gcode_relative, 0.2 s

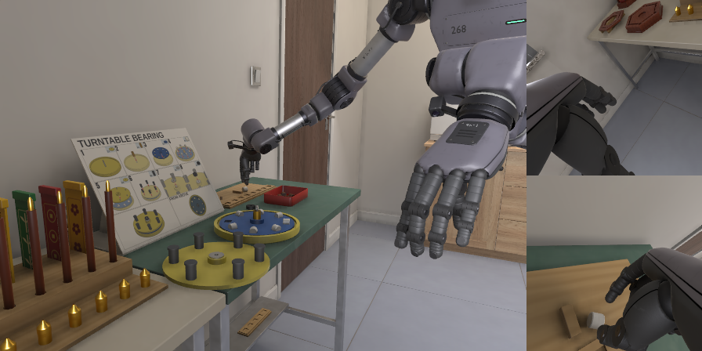R 208 -771 54, 0 0 -100, -47 -88 0, 15, tips 15 25 125, 22 68 125, 5 43 74, -11 40 66, -27 38 59. L 603 194 204, 0 0 -100, -100 0 0, 96, tips 15 12 123, 26 -105 124, 5 -106 125, -16 -106 122, -40 -102 103. Base. Camera 1047 419 360, -60 -78 -19, -79 61 1

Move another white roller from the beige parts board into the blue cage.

T1 G91 G1 X0.6 Y-0.1 Z-10.5 A0.0 B-0.1 C2.8 S15.5
